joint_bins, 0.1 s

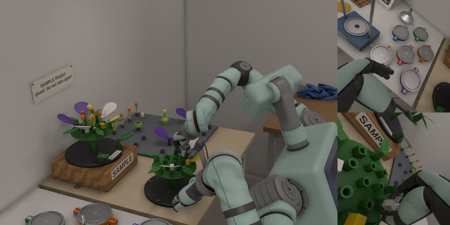R joints 143 41 -100 105 126 -116 141, 539 -50 892, -7 -28 -96, 95 -32 2, 13, tips 13 22 104, 13 58 105, 5 36 61. L joints 159 147 -77 134 -99 123 -108, 330 353 1038, 36 -80 -48, -52 -60 62, 81, tips 13 10 103, 18 -89 104, 3 -89 105. Torso joints 75. Base. Camera -77 1222 1680, 43 -81 -41, -89 -46 -3

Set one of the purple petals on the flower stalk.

131 132 131 127 130 126 120 40 128 128 128 128 128 128 128 129 129 128 128 128 128 128 128 128 255 128 128 128 128 128 128 128 128 128 128 128 128 128
